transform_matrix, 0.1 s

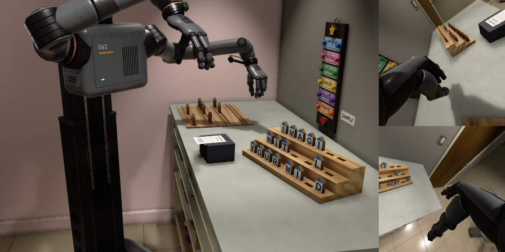R 503 -16 1240, 0 0 -100, 100 0 0, 96, tips 17 -13 122, 29 106 123, 6 107 125, -18 107 121. L 280 647 999, 1 0 -100, -95 30 -1, 21, tips 16 -28 124, 25 -66 125, 6 -65 125, -13 -40 67. Base. Camera 1252 -827 1400, -65 69 -30, 73 69 -1
right matrix: 0.000 1.000 0.002 0.503 1.000 0.000 -0.003 -0.016 -0.003 0.002 -1.000 1.240; gripper: 0.096; thumb: 0.017 -0.013 0.122; index: 0.029 0.106 0.123; middle: 0.006 0.107 0.125; ring: -0.018 0.107 0.121
left matrix: -0.298 -0.955 0.006 0.280 -0.955 0.298 0.000 0.647 -0.002 -0.006 -1.000 0.999; gripper: 0.021; thumb: 0.016 -0.028 0.124; index: 0.025 -0.066 0.125; middle: 0.006 -0.065 0.125; ring: -0.013 -0.040 0.067
base: 0.000 0.000 0.000

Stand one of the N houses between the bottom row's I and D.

right matrix: 0.000 1.000 0.000 0.505 1.000 0.000 0.000 -0.019 0.000 0.000 -1.000 1.240
left matrix: -0.298 -0.955 0.003 0.283 -0.955 0.298 0.003 0.645 -0.004 -0.002 -1.000 1.000; thumb: 0.017 -0.029 0.124
base: -0.012 0.000 0.043
